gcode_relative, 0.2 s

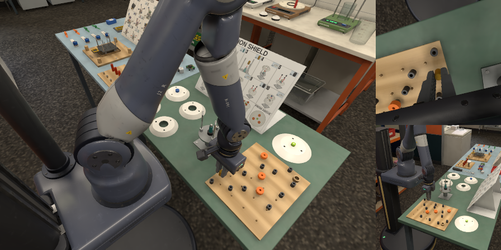R 336 -130 43, -1 0 -100, 0 100 0, 13. Base. Camera 11 -330 644, 45 52 -72, 77 -64 2

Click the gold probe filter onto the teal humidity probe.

G91 G1 X3.9 Y5.3 Z36.8 A0.0 B0.0 C0.0 S0.0
